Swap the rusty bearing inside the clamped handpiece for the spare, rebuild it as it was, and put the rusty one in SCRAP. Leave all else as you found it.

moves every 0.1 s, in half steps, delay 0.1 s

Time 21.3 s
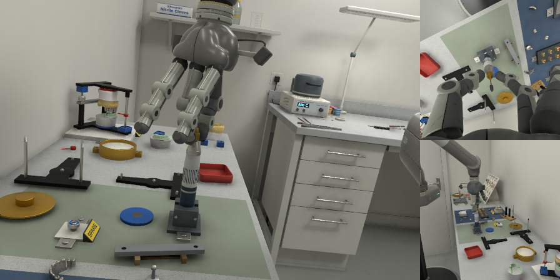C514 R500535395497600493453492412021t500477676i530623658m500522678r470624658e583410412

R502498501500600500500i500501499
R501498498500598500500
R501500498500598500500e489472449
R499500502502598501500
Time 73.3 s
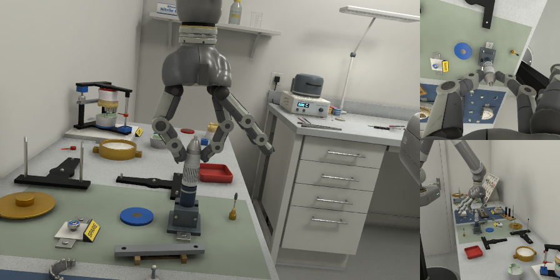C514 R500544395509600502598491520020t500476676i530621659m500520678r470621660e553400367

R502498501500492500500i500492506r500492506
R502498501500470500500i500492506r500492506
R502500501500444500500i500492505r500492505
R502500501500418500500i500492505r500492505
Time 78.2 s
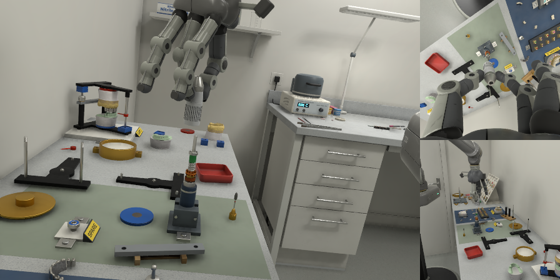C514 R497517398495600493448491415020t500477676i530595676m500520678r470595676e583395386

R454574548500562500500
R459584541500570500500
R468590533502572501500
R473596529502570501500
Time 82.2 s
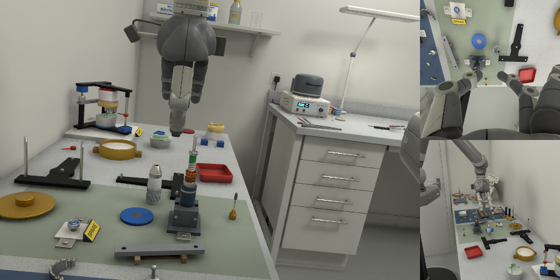C514 R492532404500600508503492600031t500472676i530625657m500526678r470624657e562397374

R527484471498590499500
R528492470500582500500
R527502471500568500500
R520518479498546499500
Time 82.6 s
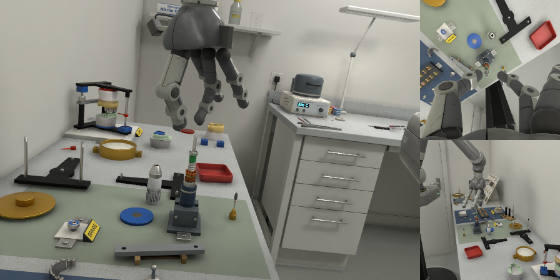C514 R498529398504600506564492576031t500472676i530625657m500526678r470624657e564395368

R509538491
R503550499501504498500
R499550502
R500540500
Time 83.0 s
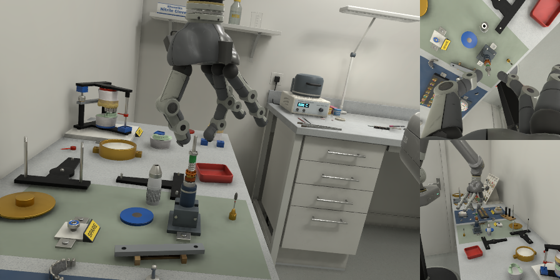C514 R501536395506600505579492561031t500472676i530625657m500526678r470624657e561397368

R501526498
R500512500
R500504500
hold
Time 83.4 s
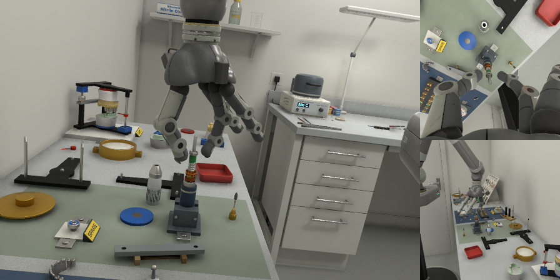C514 R500543395507600505579492561031t500472676i530625657m500526678r470624657e557399370

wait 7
Rt500505500m500495500
hold
Rm500495500
Rt500505500m500495500
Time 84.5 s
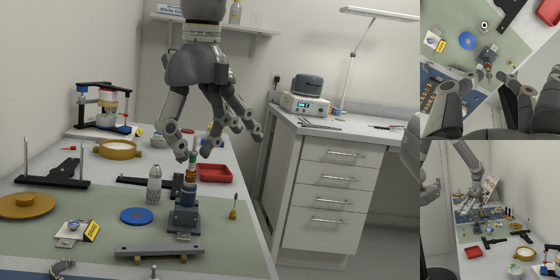C514 R500543395506600505579492561024t500475676i530625657m500523678r470624657e557399370

Rt500505500m500495500
Rm500495500
Rt500501500m500495500
Rt500499500m500495500
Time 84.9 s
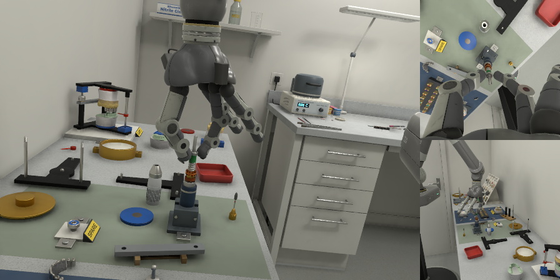C514 R500543395506600505579492561016t500479676i530625657m500518678r470624657e557399369

Rm500495500
Rt500505498m500493497r500500501
Rt500517493i500496503m500477488r500496504
Rt500527487i500493506m500463478r500493506
R500500500t500529485i500492506m500460474r500493506
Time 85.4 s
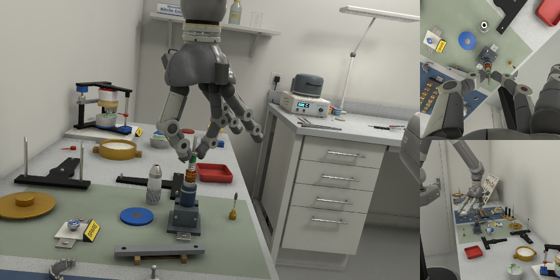C514 R500543395506600505579492561009t500480675i530622659m500513677r470623658e557399370

Rt500528486i500492506m500460475r500492506
Ri500492506r500492506
Ri500492505r500492506
Ri500492505r500492505
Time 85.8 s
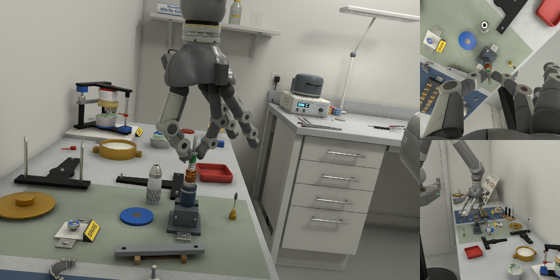C514 R500543395506600505579492561008t500481675i530613666m500513677r470613666e556399370

Ri500492505r500492505
Ri500492505r500492505
Ri500492505r500492505
Ri500492504r500493504
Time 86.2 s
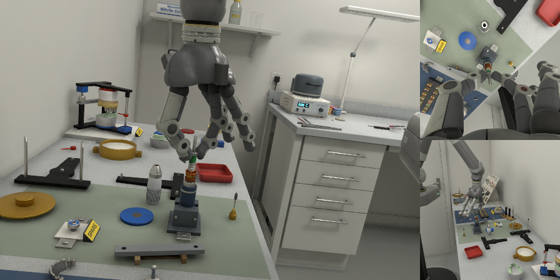C514 R500543395506600505579492561008t500481675i530603672m500513677r470604672e556399370

hold
hold
Ri500497501
hold
R502498501
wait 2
R502490501
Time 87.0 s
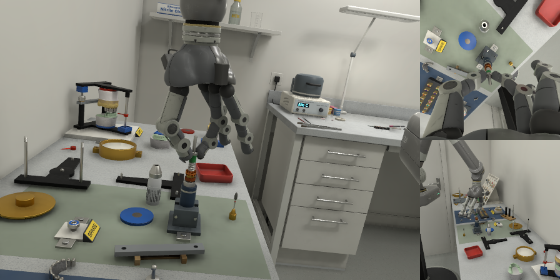C514 R500543395506600505579492561008t500481675i530594676m500513677r470599675e556399370

R502484501
R502474501
R502470501
R502478501
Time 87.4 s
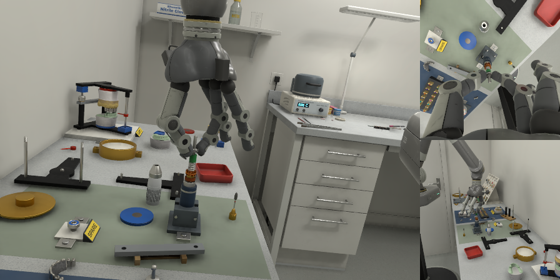C514 R500540395506600505579492561008t500481675i530594676m500513677r470599675e558398369

hold
hold
hold
hold
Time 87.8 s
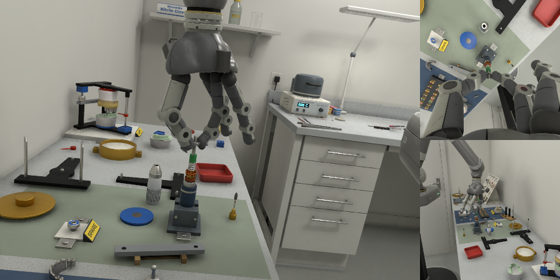C514 R500538395506600505579492561008t500481675i530594676m500513677r470599675e560397368

R500488500
R500478500
R502468501
R498464504
R487470516500496500500
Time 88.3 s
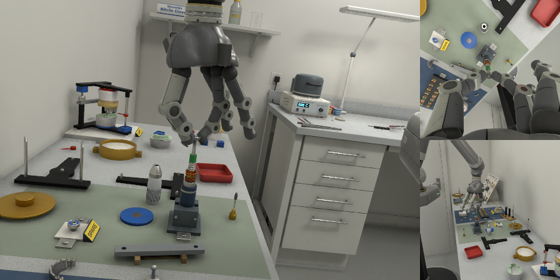C514 R500535395506600505579492561008t500481675i530594676m500513677r470599675e562396367

R473490529498492499500e486510522
R454524546498486499500
R443550558500480500500
R443564558500476500500
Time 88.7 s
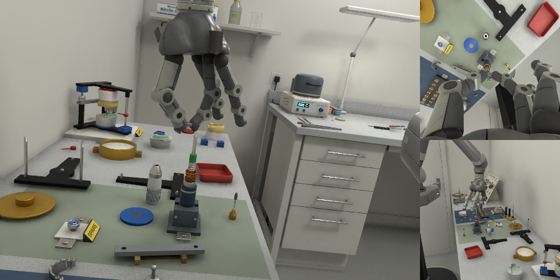C514 R495533401506600505575492566008t500481675i530594676m500513677r470598675e559398371

R449568552500476500500
R464562537501482503500
R481548519501490503500
R494526506
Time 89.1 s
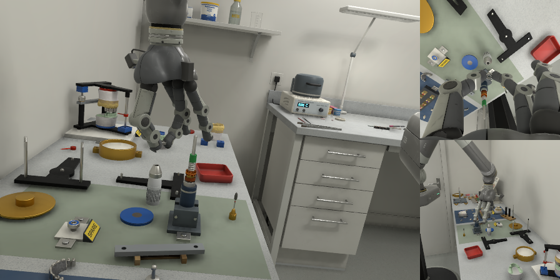C514 R484547412506600505563492577008t500481675i530594676m500513677r470598675e545408381

R499508502
hold
hold
hold
hold
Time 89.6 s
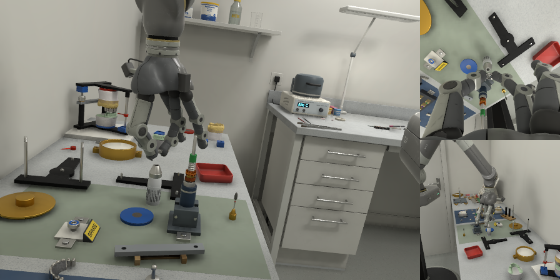C514 R483550413505600506562492578008t500481675i530594676m500513677r470598675e543410382

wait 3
R500510500t500522490i500499500m500465480r500498500
R500522500t500517493i500498501m500473486r500498501
R498526499t500512496m500481491r500497501
R497524501t500509497m500485493r500496501
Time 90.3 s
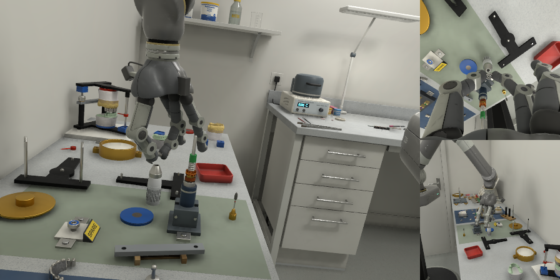C514 R483552413505600506562492578008t500481675i530593676m500513677r470597676e542411383

R500518500t500507498i500501500m500488495r500498501
R500512500t500506498m500490496r500499500
Rm500491496
Rt500503499i500502499m500496498r500502499
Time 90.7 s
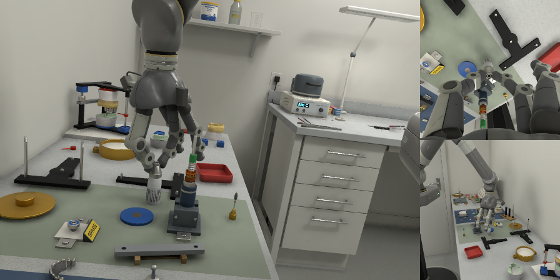C514 R483557413505600506562492578010t500480675i530594677m500513677r470594677e539414384

Ri500506497m500495498r500506497
Ri500508496r500508496
Ri500508496r500508496
hold
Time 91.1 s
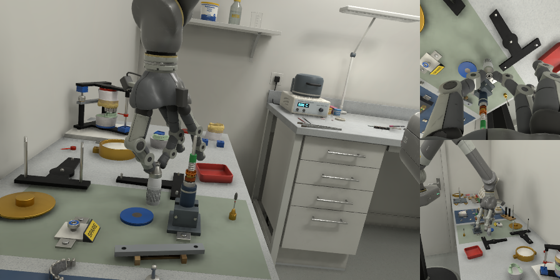C514 R483557413505600506562492578011t500480675i530599675m500514678r470598674e539414383

hold
Rt500502500i500501500m500497499r500501500
Rt500501500i500498501m500499500r500498501
Rt500498500m500502500
Rt500497500m500503500
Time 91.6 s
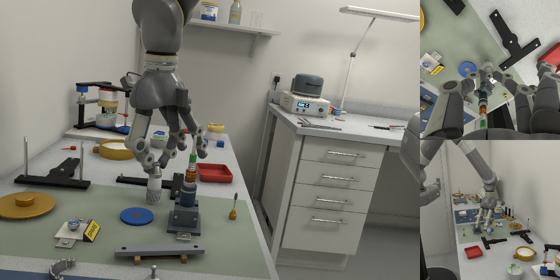C514 R483557413505600506562492578012t500479676i530603673m500515678r470603672e539414383

Rt500496500m500504500
Rt500495500i500507496m500506500r500507496
Rt500497500i500515491m500506500r500514491
Ri500516489r500516490
Ri500514489r500513491
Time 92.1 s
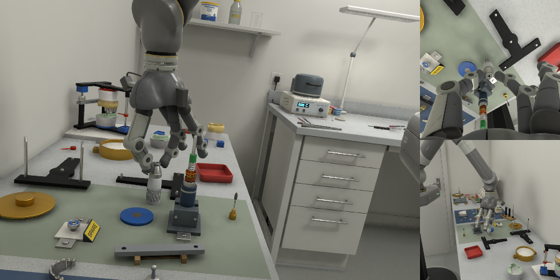C514 R483557413505600506562492578023t500475676i530608670m500521678r470607670e539414383

Ri500510492r500510492
R500490500i500507494r500507494
R500468500i500504497r500505496
R507448495
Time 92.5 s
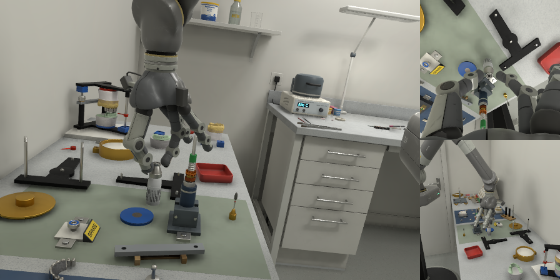C514 R483556413505600506562492578026t500474676i530623659m500523678r470622659e540413383

R519434483i500501499r500501499e547460480
R532428467
R542430457
R548436449
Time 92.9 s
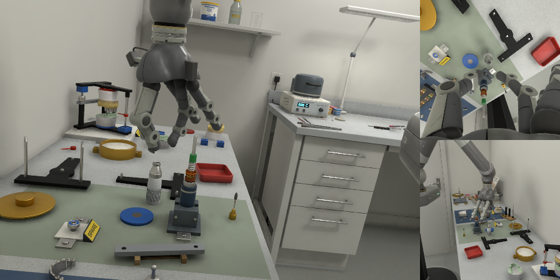C514 R486542410505600506562492578026t500474676i530624657m500523678r470624657e549405378

R553444445
R550460450
R539480462
R521508478
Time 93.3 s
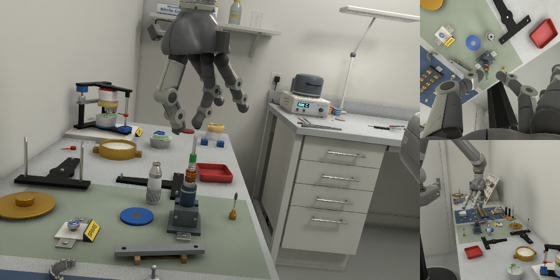C514 R498530398504600507562492578026t500474676i530624657m500523678r470624657e564396369

R508538490
R501554498
R500554500
R500544500
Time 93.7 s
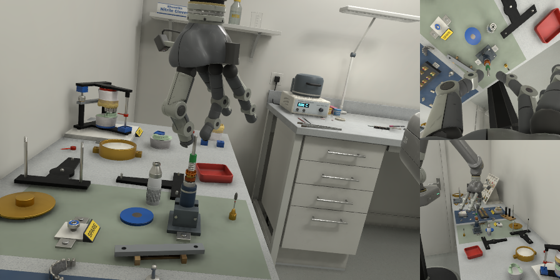C514 R500537395505600506562492578026t500474676i530624657m500523678r470624657e562396369

R500528500
R500514500
hold
hold
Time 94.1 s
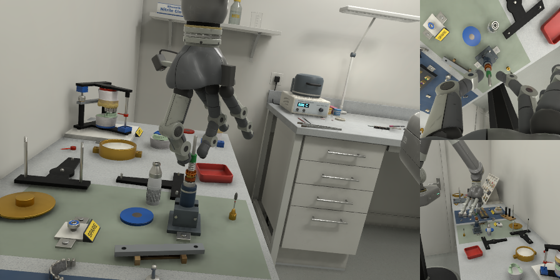C514 R500543395505600506562492578026t500474676i530624657m500523678r470624657e557399371

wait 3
Rt500505500m500495500
hold
Rt500505500
Rt500505500m500495500
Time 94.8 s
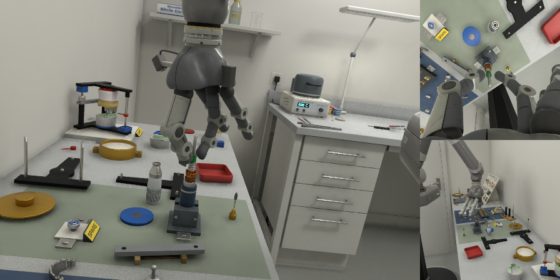C514 R500543395505600506562492578018t500478676i530624657m500519678r470624657e557399371

Rt500505500m500495500
Rt500505500m500495500
Rt500499500m500495500
Rm500495500
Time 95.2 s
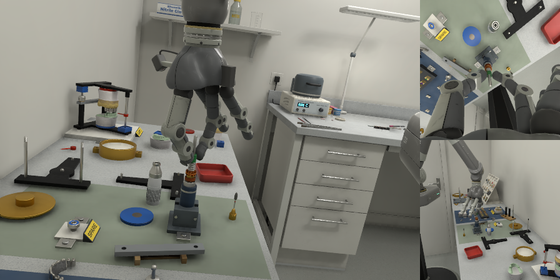C514 R500543395505600506562492578010t500481676i530624657m500514678r470624657e557399371

Rt500503499i500500501m500497499r500500501
Rt500507498i500495504m500496498r500495504
Ri500493506r500493506
Ri500492506m500495498r500492506
Ri500492506r500492506
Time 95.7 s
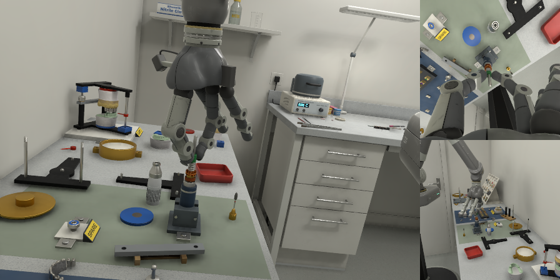C514 R500543395505600506562492578009t500481676i530622659m500513678r470622659e557399371

Ri500492506r500492506
Ri500493505r500493505
R502496501i500493505r500493505
R502486501
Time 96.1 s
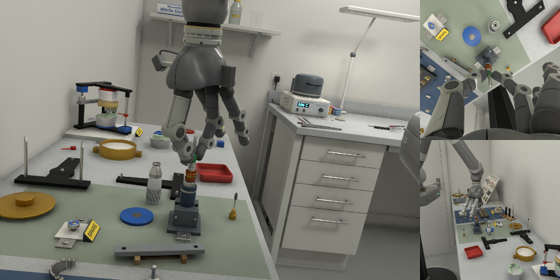C514 R500543395505600506562492578008t500482676i530612667m500513678r470611667e557399371

R502472501i500496503r500496503
R502458501
R502450501
R500446500
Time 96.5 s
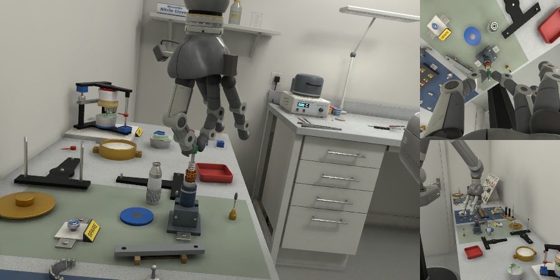C514 R500538395505600506562492578008t500482676i530606671m500513678r470606671e561397369

R506458501
R520478502
R536510501
R550542500
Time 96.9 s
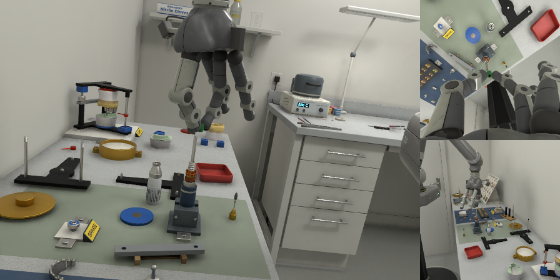C514 R502529395505600506562492578008t500482676i530606671m500514678r470606671e568394366

R558564502
R558576502
R556582501
R552584501e462520532
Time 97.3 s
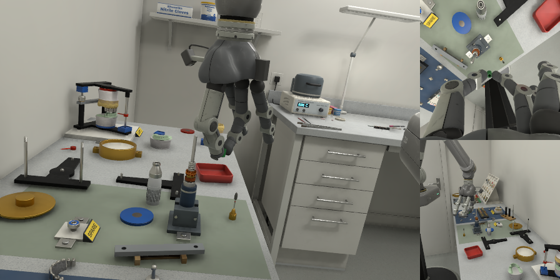C514 R514542396505600506562492578008t500482676i530606671m500514678r470606671e566395368

R546586500e450528537
R538590501
R529584502
R518568501
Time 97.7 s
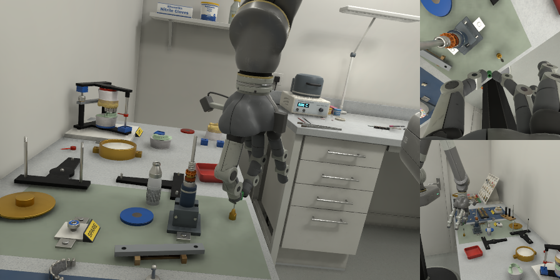C514 R524561396505600506562492578008t500482676i530606671m500514678r470606671e555401376

R510548499
R503530499
R500516500
hold
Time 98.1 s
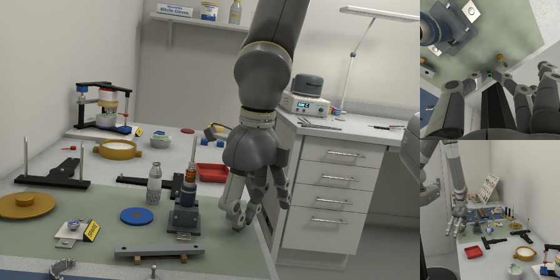C514 R527573396505600506562492578008t500482676i530606671m500514678r470606671e544408379

hold
hold
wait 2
Rt500502500m500497499
Rt500501500m500499500
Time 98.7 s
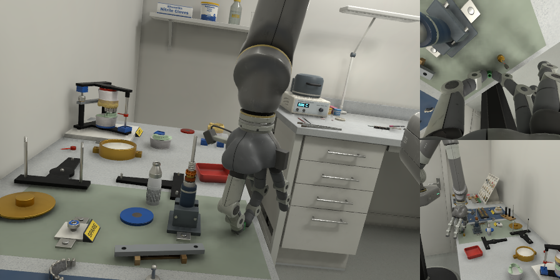C514 R527574396505600506562492578008t500482676i530606671m500514678r470606671e543409379

Rt500498500m500501500
Rt500497500m500503500
Rt500496500m500504500
Rt500494500i500505497m500507500r500505497
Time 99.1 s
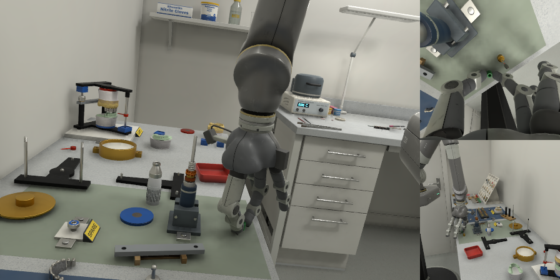C514 R527574396505600506562492578012t500481676i530606671m500515679r470606671e543409379

Rt500494500i500512492m500505500r500512492
Rt500494499i500513491r500513491
Ri500510492r500510492
Rt500498500i500506494r500506494
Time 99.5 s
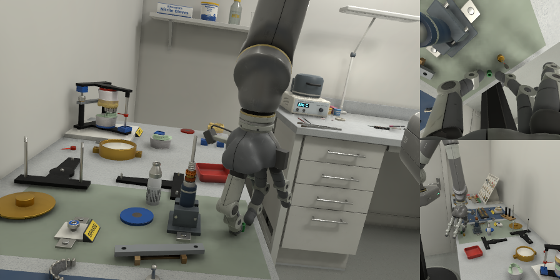C514 R527574396505600506562492578023t500475676i530616665m500521679r470616665e543409379

R500492500t500502500i500505496r500505496
R500476500
R496450500t500503500i500505496r500505496
R491420500i500505496r500505496
